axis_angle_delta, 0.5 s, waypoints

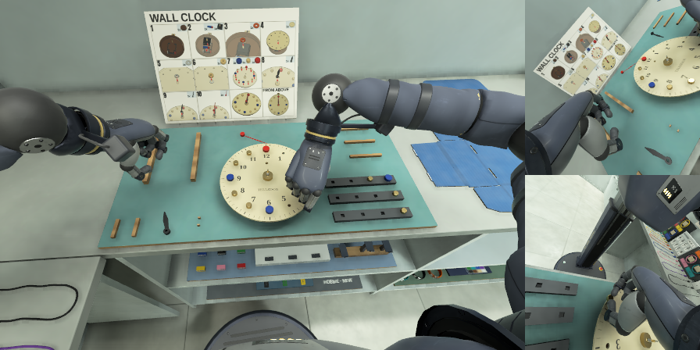R 379 -149 62, 0 -1 -100, -87 49 0, 2, tips 17 34 106, 19 56 108, 7 45 62, -10 41 56, -22 41 51. L 455 167 139, 0 0 -100, -88 48 0, 11, tips 17 -29 107, 18 -65 108, 7 -44 74, -10 -41 66, -21 -39 60. Camera 123 -10 518, 59 -8 -80, -13 -99 0

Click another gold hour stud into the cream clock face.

right position: -0.2 4.6 -0.4; rotation: 0.59 -0.06 -0.81 0.8; gripper: 0.0; thumb: 0.1 1.0 -0.5; index: 0.2 -1.0 -0.6; middle: 0.0 0.0 0.0; ring: -0.1 0.1 -0.1; little: 0.0 0.1 0.0
left position: 0.0 0.0 0.0; gripper: 1.1; thumb: 0.1 0.0 0.0; index: 0.0 0.0 0.0; middle: 0.0 0.0 0.0; ring: 0.0 0.0 0.0; little: 0.0 0.0 0.0
